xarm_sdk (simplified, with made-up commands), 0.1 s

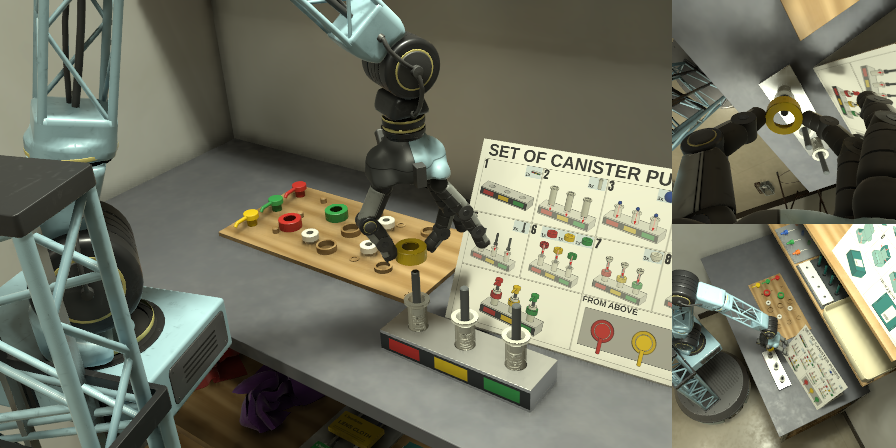R 376 -325 1035, 0 1 -100, 60 -80 0, 42, tips 0 -34 176, 30 95 177, 0 31 178, -30 101 174. Camera -602 -660 1637, 80 37 -48, 37 -92 -10
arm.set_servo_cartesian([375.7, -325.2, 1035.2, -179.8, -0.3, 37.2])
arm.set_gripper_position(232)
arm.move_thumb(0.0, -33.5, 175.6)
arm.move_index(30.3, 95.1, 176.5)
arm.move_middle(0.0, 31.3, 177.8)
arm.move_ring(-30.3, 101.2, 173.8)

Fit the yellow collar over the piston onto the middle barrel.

arm.set_servo_cartesian([354.0, -374.9, 1037.1, -179.8, 0.1, 37.1])
arm.set_gripper_position(150)
arm.move_thumb(0.0, -21.4, 172.8)
arm.move_index(30.3, 94.9, 176.6)
arm.move_middle(0.0, 13.4, 172.9)
arm.move_ring(-30.3, 99.2, 174.8)
